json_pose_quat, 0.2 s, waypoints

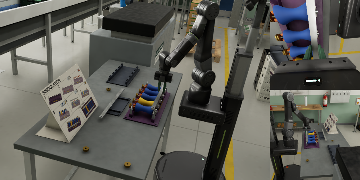R 304 123 110, 0 0 -100, -100 0 0, 21. Base. Camera 82 1790 916, 21 -87 -44, -96 -28 9
{"arm": {"position": [0.304, 0.123, 0.110], "rotation": [0.001, -0.706, 0.708, 0.000], "gripper": 0.021}, "base": [0.000, 0.000, 0.000]}

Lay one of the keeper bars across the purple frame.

{"arm": {"position": [0.296, 0.124, 0.095], "rotation": [0.002, -0.707, 0.708, 0.002], "gripper": 0.000}}
